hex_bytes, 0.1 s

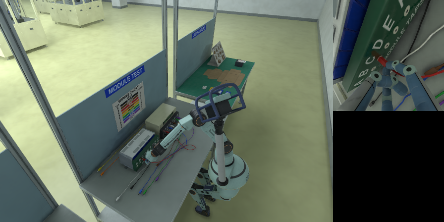R -178 1286 1022, -47 84 26, 73 54 -42, 13, tips 0 28 102, 8 -3 145, -7 -2 145. Base. Camera 1350, -1 61 79, 100 1 0

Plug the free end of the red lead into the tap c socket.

800800800800800800D56800800800800800800800800800800800800
